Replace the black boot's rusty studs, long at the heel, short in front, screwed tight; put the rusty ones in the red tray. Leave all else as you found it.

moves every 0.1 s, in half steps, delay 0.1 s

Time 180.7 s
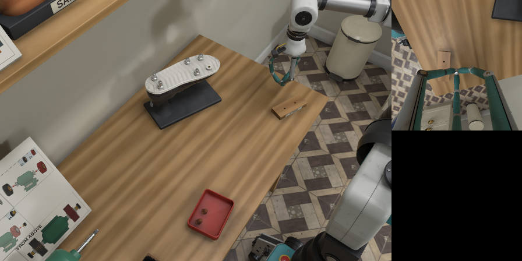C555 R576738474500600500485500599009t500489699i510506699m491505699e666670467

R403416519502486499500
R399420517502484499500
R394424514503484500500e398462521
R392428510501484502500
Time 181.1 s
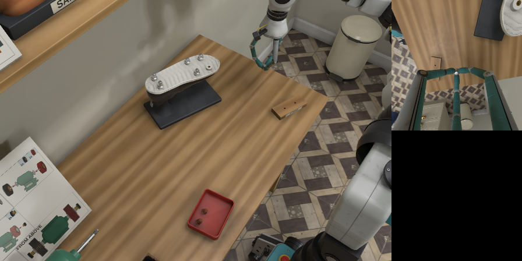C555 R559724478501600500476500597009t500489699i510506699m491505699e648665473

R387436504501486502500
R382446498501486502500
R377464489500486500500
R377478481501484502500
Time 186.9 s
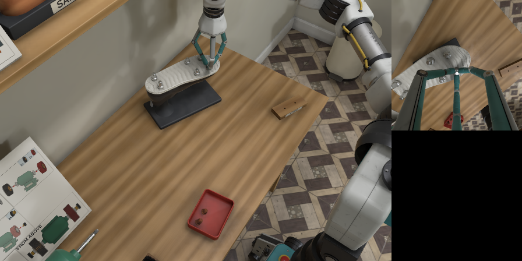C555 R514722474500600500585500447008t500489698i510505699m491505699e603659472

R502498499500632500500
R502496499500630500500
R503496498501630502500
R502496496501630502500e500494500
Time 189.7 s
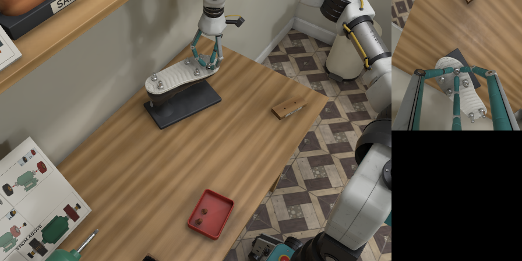C555 R514722474500600500459500409020t500484699i514508699m485508700e603657472

R502498496500364500500e501506502
R502498496500364500500
R500498497500364500500
R500498497500364500500
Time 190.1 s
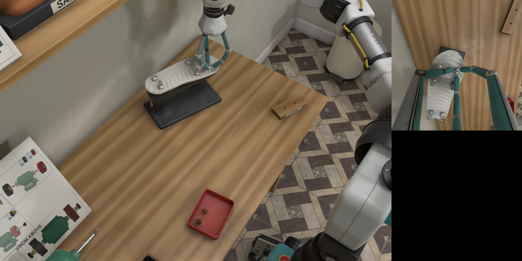C555 R514722474500600500539500408020t500483700i514508699m485508700e603658472

R500498497500364500500
R500498497500364500500e503502500
R500496497500364500500
R500496497500364500500
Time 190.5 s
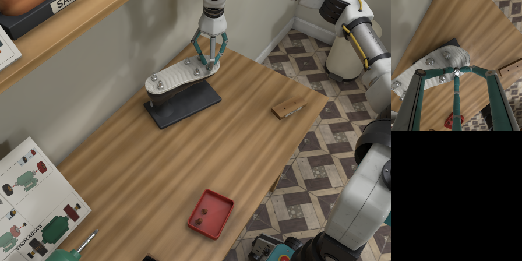C555 R514722474500600500594500465020t500483700i514508699m485508700e602659472

R499498496500364500500
R500498497500364500500
R500498497500364500500
R502498496500364500500
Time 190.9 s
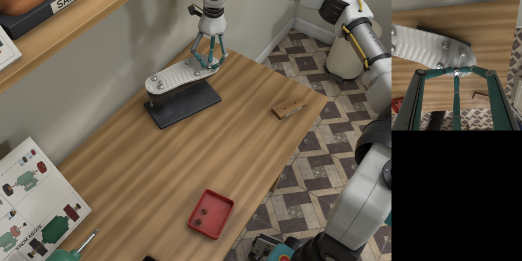C555 R514722474500600500590500544020t500483700i514508699m485508700e602659472

R502498496500364500500
R500498497500364500500e503502500
R500498497500364500500
R500498497500364500500
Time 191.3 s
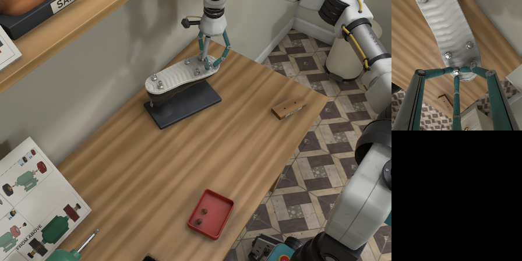C555 R514722474500600500530500596020t500483700i514508699m485508700e603660472

R500498497500364500500
R500498497499364498500
R500498497500364497500
R499498496502370499500
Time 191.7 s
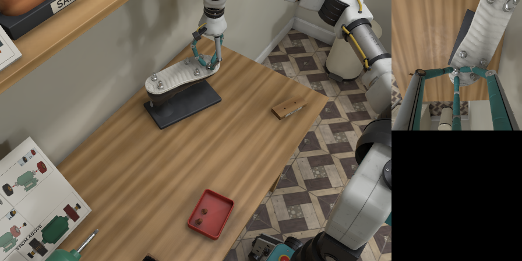C555 R514722474500600500451500587020t500483700i514508699m485508700e603661473

R499498496500408500500
R500498497500452500500
hold
hold
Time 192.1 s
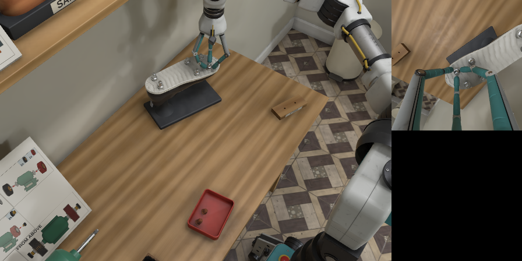C555 R514722474500600500415500552020t500484700i514508699m485508700e602661472

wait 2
Rt500505500i496498500m506497499
hold
Rt500506500i496498500
Rt500506500i496498500m504498500
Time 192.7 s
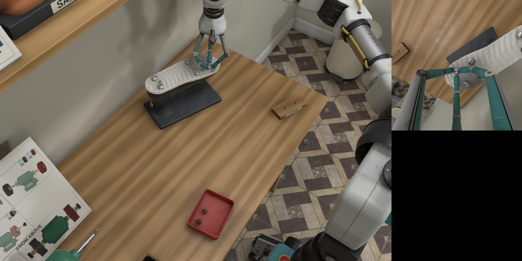C555 R514722474500600501415500552013t500487700i512507699m489506699e602661472

Rt500504498i496497498m504498498
Rt500507497i491494496m509494496
Rt500509495i487492494m513492494
Ri488493495m512493495
R502496496500524500500t500509497
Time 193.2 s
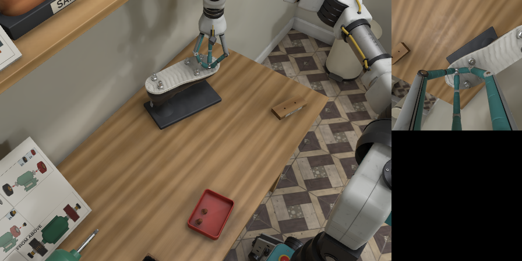C555 R514722474500600501415500552009t500489699i510506699m491505699e602661472

R502496496500568500500i489494496e500494500
R500496497500606500500
R499496496501628502500
R499496496501634502500
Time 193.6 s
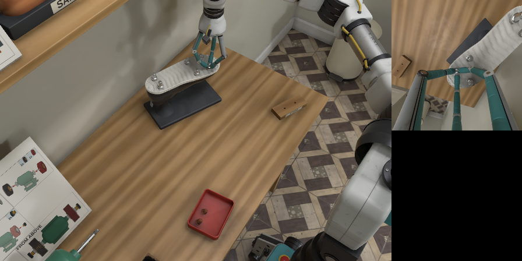C555 R514722474501600500435500576009t500490699i511506699m492506699e602661472

R500496497501636502500
R500496497501636502500
R500496497500636500500i488495495m510492495
R500496497500636500500e502492499
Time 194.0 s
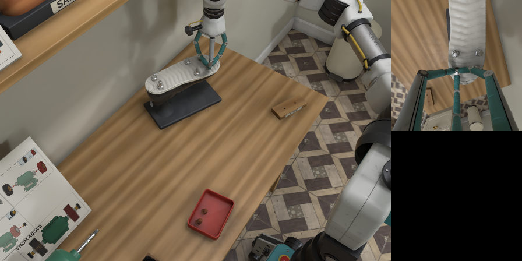C555 R514722474500600500510500599009t500490699i511505699m492506699e602661473

R500496497500636500500
R500496497503636500500
R500496497501636502500
R500496497501636502500
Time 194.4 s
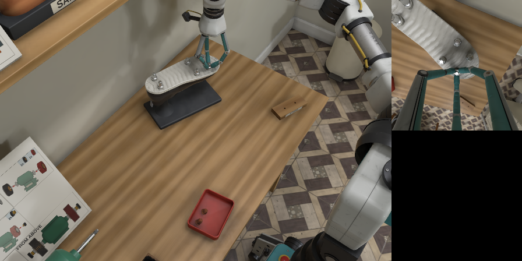C555 R514722474500600500579500561009t500489699i510505699m491505699e602659472

R502496499500636500500
R502496499500636500500
R502496499500638500500
R503496498502638499500e502492499
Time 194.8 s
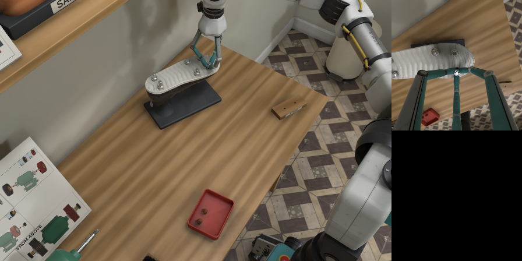C555 R514722474500600500599500484009t500489699i510506699m491505699e603659472

R502496496502636499500
R502496496502636499500
R503496498501636502500i489496496m512494496
R503496498501636502500
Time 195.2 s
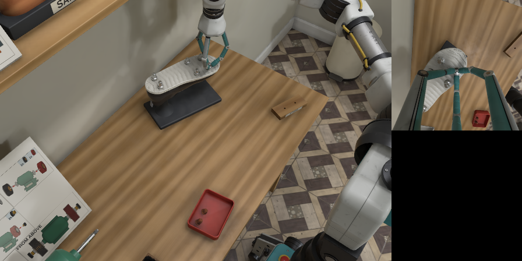C555 R514722474500600500556500417009t500489699i510505699m491505699e603658472

R503496498500636500500
R502496496500636500500
R502496496500636500500e499492498
R502496496500636500500
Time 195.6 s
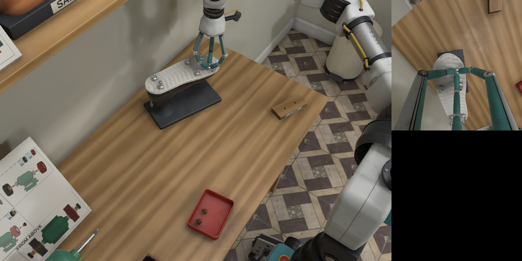C555 R514722474500600500478500403009t500490699i509506699m491506699e603658472

R502496496500636500500
R501496494500612500500
R501496494500570500500
hold
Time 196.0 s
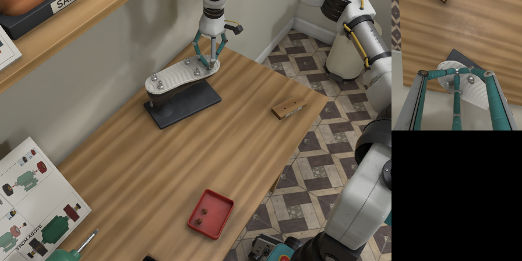C555 R514722474500600500415500447009t500490699i510506699m491506699e603656472

hold
hold
hold
Rt500506498i492496497m509494496
Rt500502499i497499499m503498499
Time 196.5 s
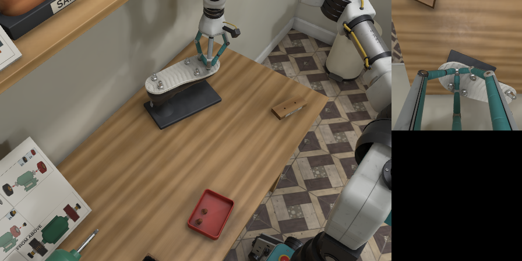C555 R514722474500600500409500459010t500489699i510507699m490506699e603656472

Rt500499500i501500500m499500500
Rt500499500i501501500m499501500
R500496497t500498500i502501500m499501500
Rt500498500i502501500m499501500
Rt500497500i502501500m498502500
Rm498501500
Rt500498500i501500500
Rt500498500i501500500m499500500
R500498497500492500500i501500500
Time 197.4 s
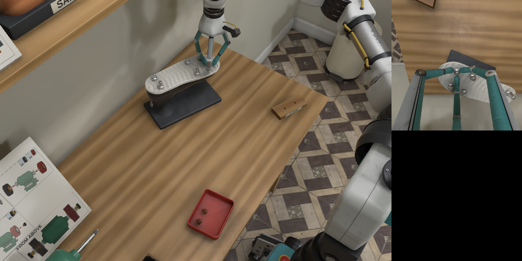C555 R514722474500600500409500458018t500485699i513508699m486508700e603656472

R500498497500454500500
R500496497500412500500
R500496497500382500500i501500501
R500496497500370500500
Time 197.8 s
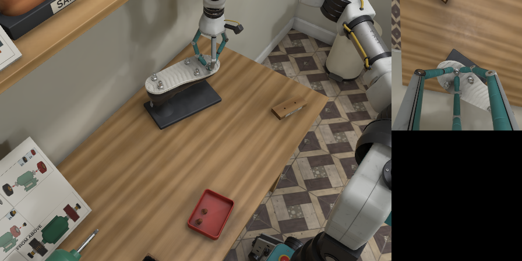C555 R514722474500600500427500432019t500484699i514508699m486508700e603657472

R502498496502366499500i501500500
R502498496500366500500e498504501
R501498494500366500500
R500498497500366500500
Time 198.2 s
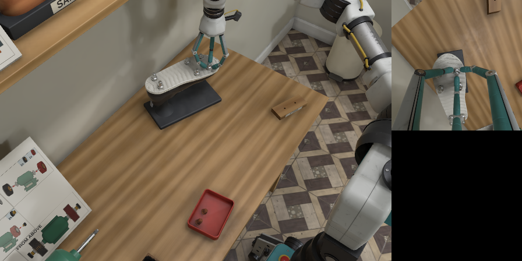C555 R514722474500600500498500400020t500484699i515508699m486508700e603658472

R500498497500364500500
R500498497500364500500
R500496497500366500500
R500496497500366500500e500500500
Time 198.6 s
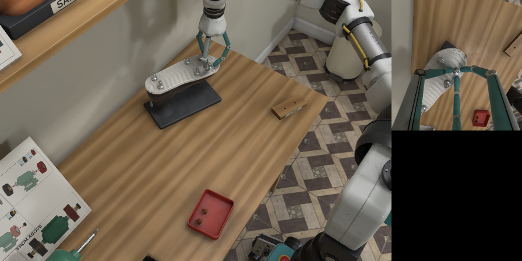C555 R514722474500600500571500429020t500484699i515508699m486508700e603659472

R500496497500366500500
R499498496500364500500
R499498496500364500500
R500498497500364500500
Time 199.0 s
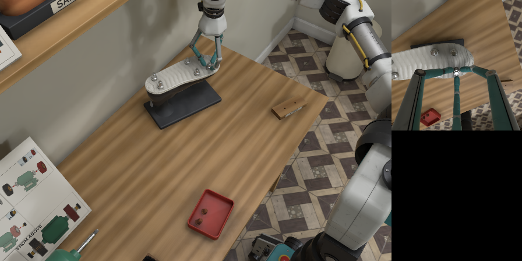C555 R514722474500600500600500502020t500484699i515508699m486508700e603659472

R500498497500366500500
R502498496500366500500
R500498497500366500500
R500496497500366500500
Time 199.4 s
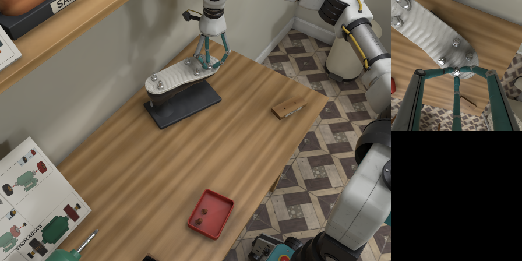C555 R514722474500600500568500574020t500484699i515508699m486508700e602660472

R500496497500366500500e500500500
R500496497500364500500
R500496497500364500500
R500498497500364500500
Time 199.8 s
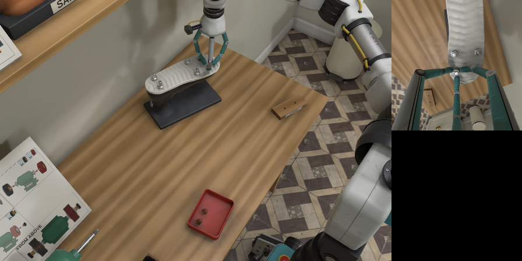C555 R514722474500600500493500600020t500484699i515508699m486508700e602660472

R500498497502366499500
R500498497502374499500
R499498496500410500500
R499498496499452498500
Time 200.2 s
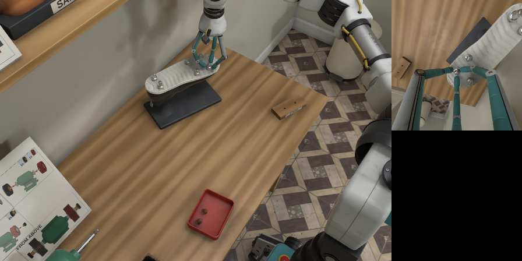C555 R514722474500600501425499566020t500484699i515508699m486508700e602661473

R500498497
hold
hold
hold
Rt500504500i496498500m505497500
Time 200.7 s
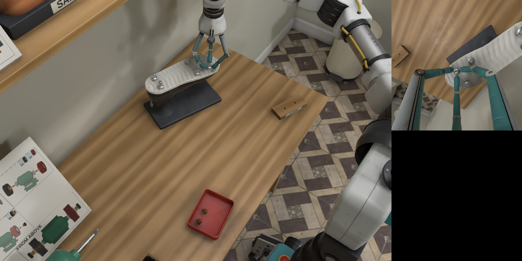C555 R514722474501600500417500556020t500484699i515508699m486508700e602661472

hold
Rt500504500
Rt500504500i496498500m505497499
Rt500504500i496498500m501499499
Rt500501500i499500500m502499499
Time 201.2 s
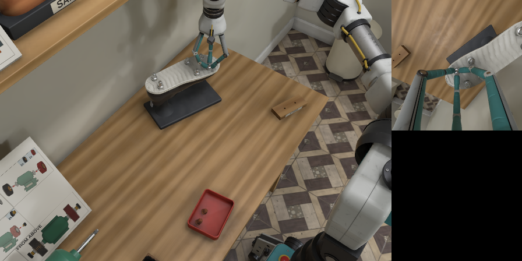C555 R514722474501600500417500556011t500489700i511506700m490506700e602661472

Rt500504498i494497497m507496497
Rt500506497i492495496m511494496
R500498497501524502500
R502496496501568502500m509495497
R502496496501606502500e503494500
R499496496500626500500i491497497m508494497
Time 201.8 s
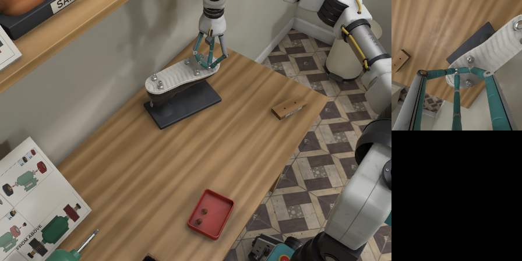C555 R514722474500600501426500568009t500489699i511505699m492506699e602661473

R499496496500632500500i490496497m508493497
R500496497500634500500t500506498i489496496m509492496
R500496497501634502500t500507498i488495496m511491496
R500496497501636502500t500508497i487495495m511491495
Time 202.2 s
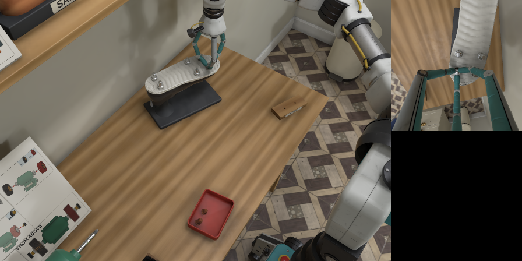C555 R514722474501600500494500600009t500489699i511505699m492506699e602660472

R500496497501636502500m511492495e503496500
R500496497500636500500
R500496497500634500500
R500496497500634500500
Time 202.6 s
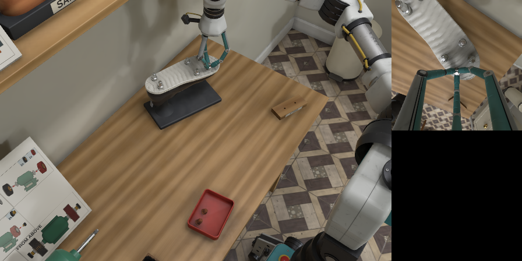C555 R514722474500600500568500573008t500489699i510505699m492505699e602660472

R500496497503634500500
R500496497503636500500
R500496497503636500500e504494499
R502496499500636500500
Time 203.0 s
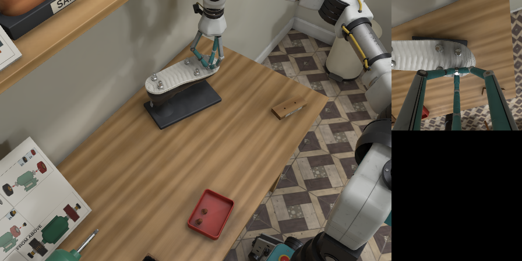C555 R514722474500600501600500502008t500489699i510505699m491505699e602660472

R502496499500634500500
R502496499500634500500
R502496499501634502500
R503496498501636502500e503494500
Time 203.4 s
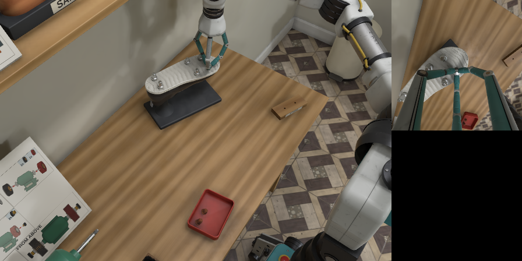C555 R514722474500600500570500429008t500489699i510505699m491505700e602659472

R503496498501636502500
R502496496500636500500
R502496496500636500500
R502496496500634500500
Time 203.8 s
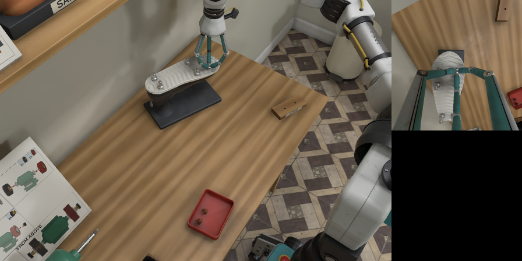C555 R514722474500600500497500400009t500489698i510505699m491505700e603657472

R502496496500634500500
R502496496500634500500e499492498
R502496496500612500500
R502496496500568500500
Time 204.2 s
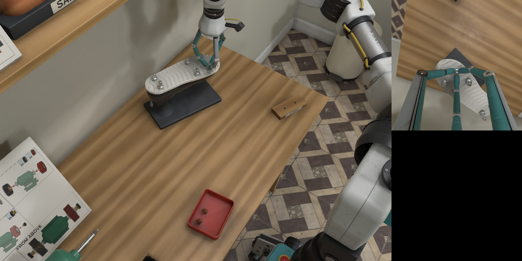C555 R514722474500600500426500433008t500489698i510505699m491505700e603657472

hold
hold
hold
hold
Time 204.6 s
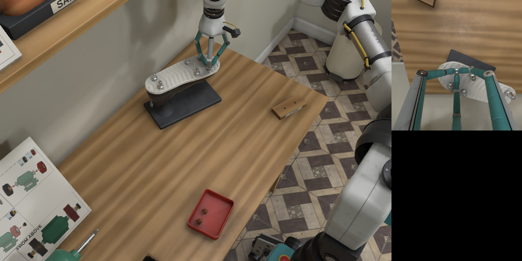C555 R514722474500600500409500458008t500489698i510506699m491505700e603656472

Rt500504499i494498498m506495498
Rt500499500i500500501m500500501
Ri501500500m499500500
Rt500498500i501501500m499501500
Rt500498500i502501499m499501499
Rt500497500m499501499
Rt500499500i502501500m499501499
Rm499500500
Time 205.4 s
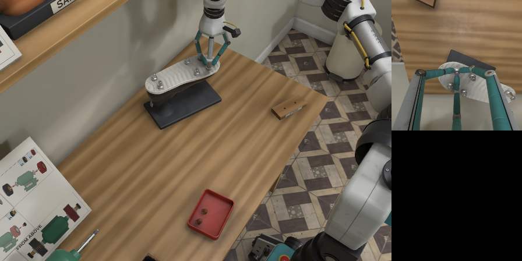C555 R514722474500600500409500458015t500486699i512507699m488507700e603656472

R500496497500476500500t500499500m497501500
R500496497500434500500i501501500m498501500
R500496497500396500500t500498501
R500498497502374499500i501501500
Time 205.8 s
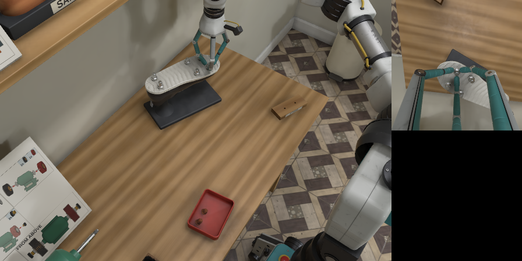C555 R514722474500600500421500439018t500485699i513508699m486508699e603656472

R500498497502368499500
R500498497502366499500
R499498496499366498500
R500496497499364498500e500504500
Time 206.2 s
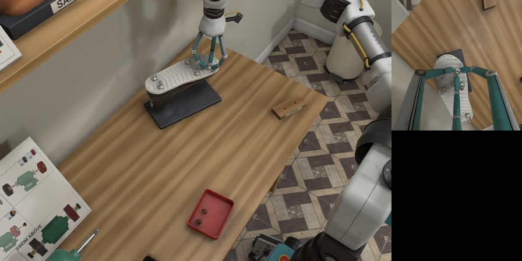C555 R514722474500600501487501401020t500484699i514509699m486508699e603658472

R500498497500364500500
R500496497500364500500
R502496496500366500500
R500498497500366500500
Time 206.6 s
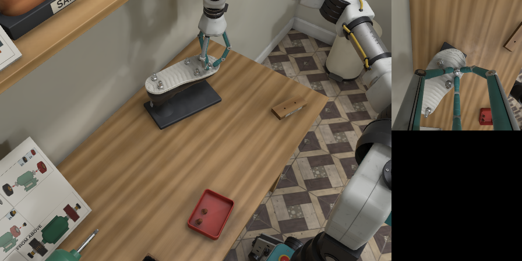C555 R514722474500600500563500423020t500484699i514509699m486508699e603658472

R500498497500366500500
R500498497500366500500
R500498497500364500500e498504501
R499498496500364500500
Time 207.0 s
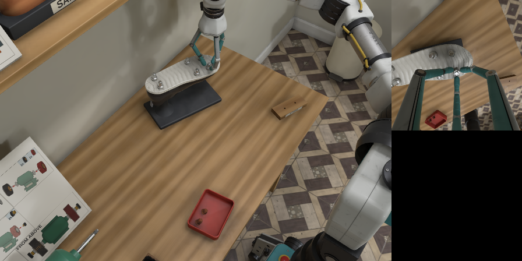C555 R514722474500600500600500492020t500484699i514509699m486508699e603659472

R499496496500364500500
R502496496500366500500
R502496496500366500500
R500498497500366500500e500502500
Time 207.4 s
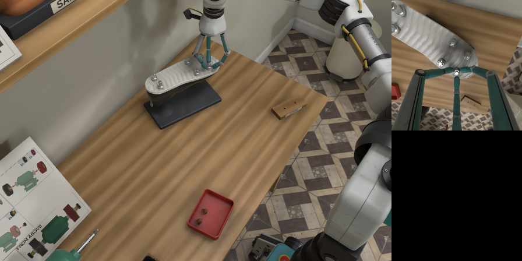C555 R514722474500600500575500567020t500484699i514509699m486508699e602660472

R500498497500366500500
R500498497500366500500
R500498497502364499500
R500498497502364499500
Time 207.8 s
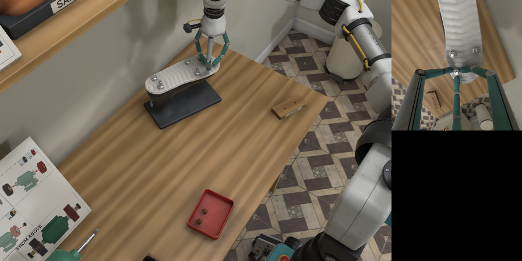C555 R514722474500600500504500600020t500484699i514509699m486508699e603660472

R500496497500364497500
R500496497499366498500
R500496497499390498500
R500498497500432500500
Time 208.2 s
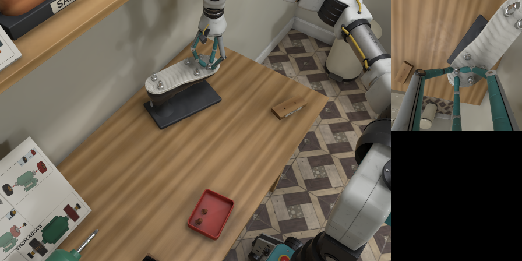C555 R514722474500600500431500572020t500484699i514509699m486508699e602661472

hold
hold
hold
hold
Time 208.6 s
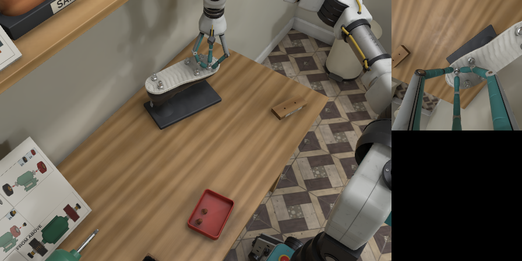C555 R514722474500600501417500556020t500484699i514509699m486508699e602662473

Rt500505500i497498500m504497500
hold
Rt500505500
Rt500505500i497498500m504498500
Rt500501500i497498500m504498500
Ri501500500m501500500
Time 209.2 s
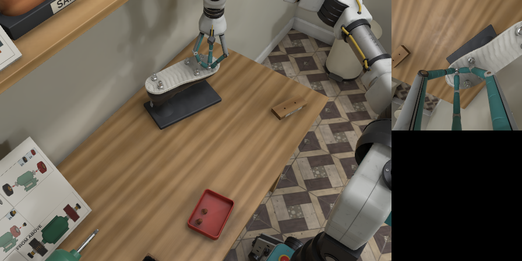C555 R514722474500600501417500556011t500489700i511507700m490506700e602662473

Rt500505498i495497498m505497498
Rt500510497i490494496m510494496
Rt500510497m510494496
Rt500509497m510494496
R499498496500524500500i490494496
R499498496500566500500m510494495e502492499
R499498496500606500500
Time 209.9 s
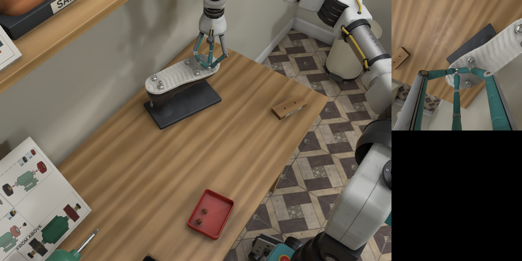C555 R514722474500600501422500562009t500490699i510506699m491505700e602662473

R500496497501626502500t500509497m511493495
R500496497501634502500t500510496i489494495
R500496497501634502500
R500496497500636500500i489494496
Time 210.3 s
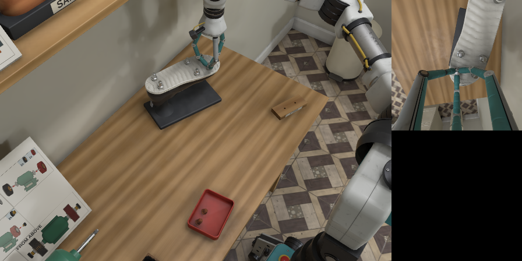C555 R514722474500600500484500599008t500490699i510506699m491505699e602660472

R500496497500634500500
R500496497501636502500
R502496499503634500500
R502496499503636500500e500496500
